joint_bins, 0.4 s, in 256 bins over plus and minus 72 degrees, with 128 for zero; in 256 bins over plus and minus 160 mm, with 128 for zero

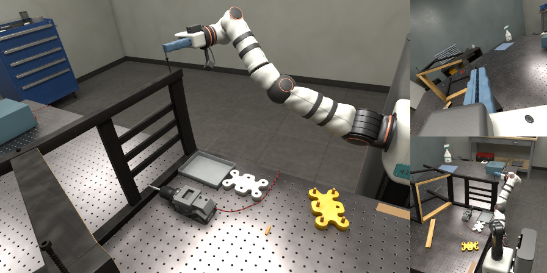R joints 140 61 43 16 -89 -36, 246 -709 400, 90 -44 -1, -43 -89 -15, 3. Torso joints 529. Camera 876 -182 627, -68 -47 -56, -51 86 -10

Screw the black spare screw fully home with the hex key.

96 130 153 124 129 151 1 128
